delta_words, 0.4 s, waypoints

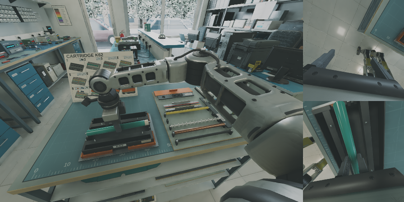R -138 355 296, 5 100 1, -19 0 98, 23. L -478 207 13, 0 100 0, 91 0 42, 110. Base. Head -25 37. Camera 428, 0 60 80, 100 0 0

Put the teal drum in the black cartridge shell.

R left 2 down 22 tipleft 1 close 23 L left 1 B500500501
